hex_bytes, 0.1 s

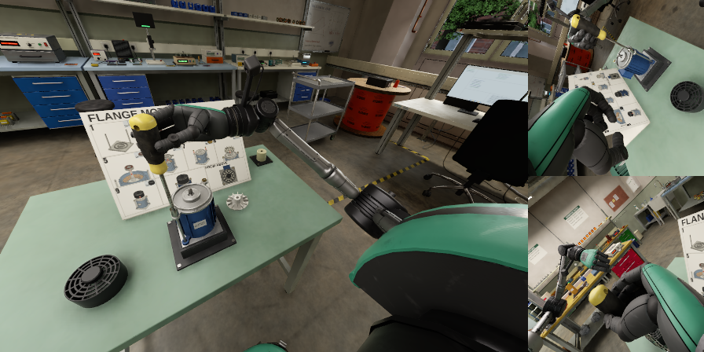R -165 146 252, -41 12 -91, -91 -8 40, 25, tips 14 27 124, 23 67 126, 4 67 126, -12 64 122, -27 61 109. L -444 185 167, -17 93 34, -89 1 -46, 7, tips 17 -31 107, 18 -63 108, 7 -43 74, -10 -40 66, -22 -39 60. Base. Head -33 32. Camera 491, 5 63 77, 100 -8 0

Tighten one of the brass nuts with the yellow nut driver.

8088037FE8538047F5E5F800800800800800800800800800800800800800800800800800800800800800EDF800800800800800800800800800800800800800800800800800800800800
